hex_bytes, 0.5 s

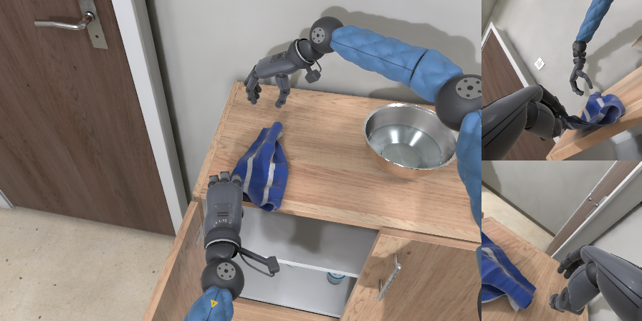R 49 641 751, -6 100 3, -95 -7 31, 41, tips 17 18 123, 26 76 125, 6 75 124, -15 76 121. L -33 672 506, -2 62 78, 2 78 -62, 0, tips 17 -49 120, 25 -59 124, 6 -51 122, -13 -51 121. Camera 1513, -2 75 66, 100 2 0

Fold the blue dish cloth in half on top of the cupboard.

80080080080080080091080080080080080080080080080080080080087B6AA6A57BC815803FFF800800800800800800800800800800800800
